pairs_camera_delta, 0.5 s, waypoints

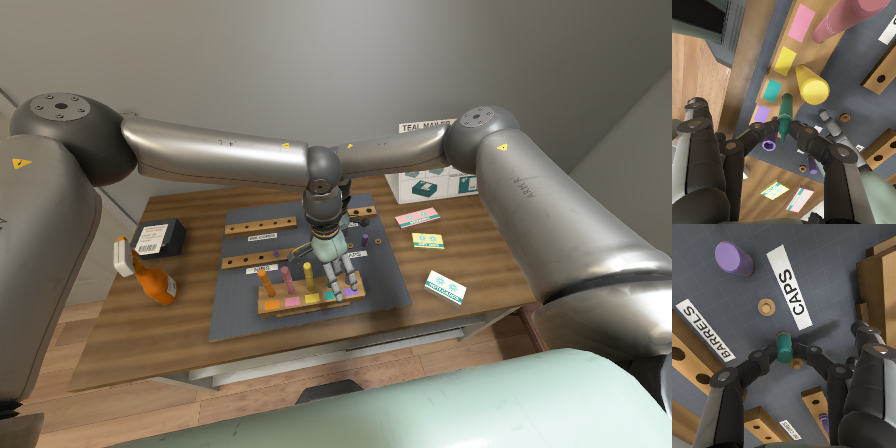R 1 56 789, -1 66 75, -18 74 -65, 12, tips 0 -15 144, 23 80 144, 0 15 146, -23 83 144. L -16 112 625, 4 67 74, -51 -62 59, 6, tips 0 13 143, 23 -88 140, 0 -11 146, -23 -78 145. Base. Camera 711, 0 -63 -78

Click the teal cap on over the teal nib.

R: position x=+0 y=+0 z=-1 rotation rx=+0.1 ry=+0.0 rz=+0.0 grip=-12 thumb thumb_x=+0 thumb_y=+14 thumb_z=-6 index index_x=+0 index_y=-2 index_z=+1 middle middle_x=+0 middle_y=-22 middle_z=-10 ring ring_x=+0 ring_y=+5 ring_z=-4 | L: position x=+0 y=-2 z=-4 rotation rx=+0.1 ry=-0.1 rz=+0.1 grip=-6 thumb thumb_x=+0 thumb_y=-13 thumb_z=-5 index index_x=+0 index_y=-1 index_z=+0 middle middle_x=+0 middle_y=+23 middle_z=-11 ring ring_x=+0 ring_y=+0 ring_z=+0 | base forward=+0 left=+0 turn_left=+0.0
